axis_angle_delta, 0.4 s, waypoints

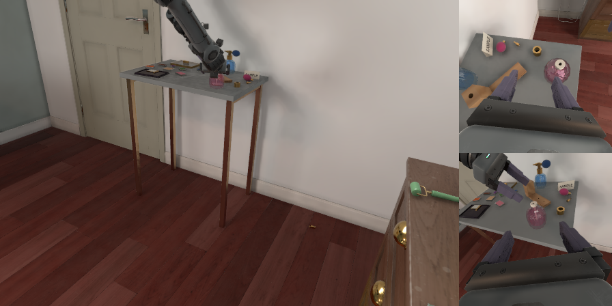R 435 15 913, 8 91 -41, 100 -9 0, 94. L 420 211 917, 68 -13 -72, -41 -88 -23, 70. Base. Camera 388 -1395 1245, 8 88 -46, 100 -6 6

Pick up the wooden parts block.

right position: 0.0 0.0 0.0
left position: 2.5 4.7 -0.2; rotation: 0.52 0.82 -0.24 23.9
base: 0.0 0.0 0.0
